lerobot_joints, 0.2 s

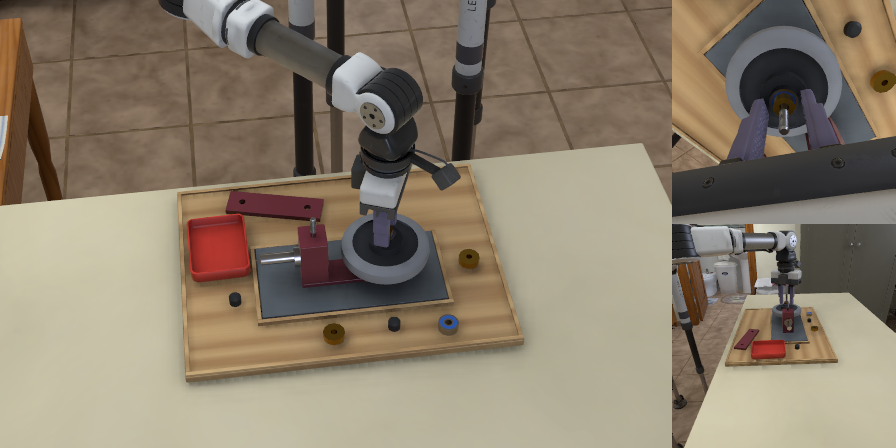R joints 40 102 -89 104 -78 87 -23, 722 111 109, 1 0 -100, 100 -5 1, 33. Torso joints 604. Base. Camera 1763 281 1227, -67 -15 -73, -21 98 -1
{"j1.pos": 39.9, "j2.pos": 102.1, "j3.pos": -89.4, "j4.pos": 104.3, "j5.pos": -78.4, "j6.pos": 87.4, "j7.pos": -23.0, "grip.pos": 30, "t1.pos": 603.5, "forward.pos": 0.0, "left.pos": 0.0, "turn_left.pos": 0.0}

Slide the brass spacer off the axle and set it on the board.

{"j1.pos": 39.9, "j2.pos": 102.1, "j3.pos": -89.4, "j4.pos": 104.3, "j5.pos": -78.4, "j6.pos": 87.4, "j7.pos": -23.1, "grip.pos": 0, "t1.pos": 603.5, "forward.pos": 0.1, "left.pos": 0.0, "turn_left.pos": 0.0}
